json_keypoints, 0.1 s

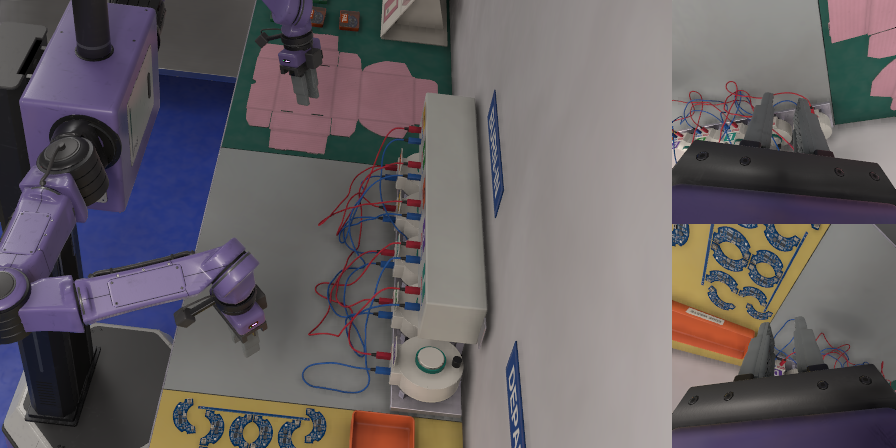R 390 -416 1032, 13 12 -98, -65 76 0, 26. L 430 289 1031, 24 -15 -96, 49 87 -1, 26. Base. Camera 500 -1441 2329, 1 72 -70, 99 7 9
{"right": {"points": [374.6, -430.0, 1150.1, 405.2, -433.5, 1031.9, 375.6, -398.4, 1032.1]}, "left": {"points": [401.2, 307.5, 1145.6, 441.7, 309.0, 1030.4, 419.0, 269.1, 1031.0]}, "base": [0.0, 0.0, 0.000]}

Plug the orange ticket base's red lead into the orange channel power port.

{"right": {"points": [374.7, -429.2, 1150.4, 405.4, -432.9, 1032.2, 375.8, -397.8, 1032.4]}, "left": {"points": [397.9, 323.8, 1146.0, 437.9, 327.1, 1030.6, 414.8, 287.4, 1030.6]}, "base": [0.1, 0.0, 0.000]}
